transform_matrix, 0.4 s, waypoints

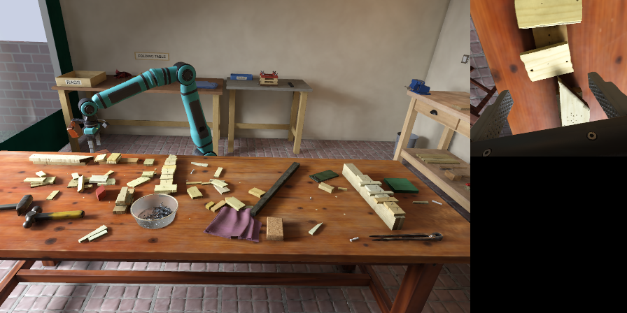R 414 -565 859, 0 1 -100, 99 12 0, 97. Base. Camera 1891 183 1543, -90 1 -44, 0 100 4
matrix: -0.118 0.993 0.002 0.414 0.993 0.118 0.008 -0.565 0.007 0.003 -1.000 0.859; gripper: 0.097
base: 0.000 0.000 0.000

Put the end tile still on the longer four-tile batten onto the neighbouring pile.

matrix: -0.126 0.992 -0.008 0.414 0.989 0.126 0.078 -0.558 0.079 0.002 -0.997 0.833; gripper: 0.093
